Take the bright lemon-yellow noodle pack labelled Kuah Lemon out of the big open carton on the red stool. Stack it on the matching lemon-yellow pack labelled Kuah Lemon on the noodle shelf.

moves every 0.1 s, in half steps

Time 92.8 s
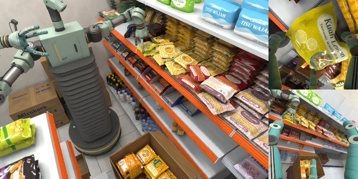C542 R373597457597507523524497403142t500418647i571541647m429541647e301652410 L505664546515599506591484537140t500578647i567461646m432461647e484625610

L473438484497502494500e509468483
L455444466486504497500e510478482
L437456447475508503500e516502479
L422468430465510507500
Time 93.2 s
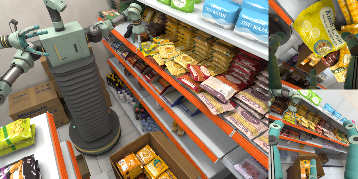C542 R373597457597507523524497403142t500418647i571541647m429541647e301652410 L500656542517598501592484536140t500578647i567461646m432461647e486622607

L415476423460512508500
L415480423460510511500
L420482428462510510500
L428484436467508510500
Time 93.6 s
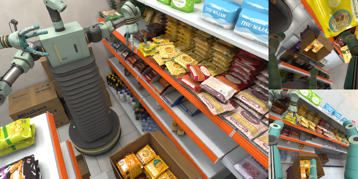C542 R373597457597507523524497403142t500418647i571541647m429541647e301652409 L487653529512597479594495534140t500578647i567461646m432461647e490628603

L438486446472508508500
L449488457476506507500
L459490467480506506500
L473492479
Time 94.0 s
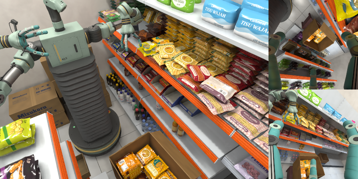C542 R373597457597507523524497403142t500418647i571541647m429541647e301652409 L479651521508594466595503530140t500578647i567461646m432461647e492630600

hold
hold
hold
hold
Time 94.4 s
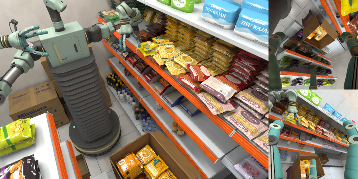C542 R373597457597507523524497403142t500418647i571541647m429541647e301652410 L477651519507593463596505529140t500578647i567461646m432461647e493630599

hold
hold
hold
hold
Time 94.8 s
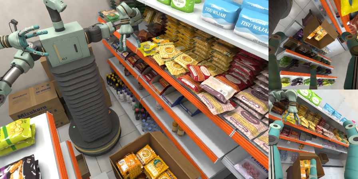C542 R373597457597507523524497403142t500418647i571541647m429541647e301652410 L477651519507593463596505529140t500578647i567461646m432461647e493630599

hold
hold
hold
hold
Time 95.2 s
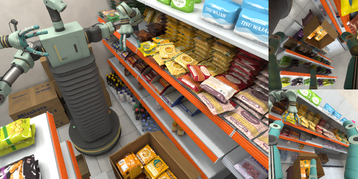C542 R373597457597507523524497403142t500418647i571541647m429541647e301652410 L477651519507593463596505529140t500578647i567461646m432461647e493630599

done
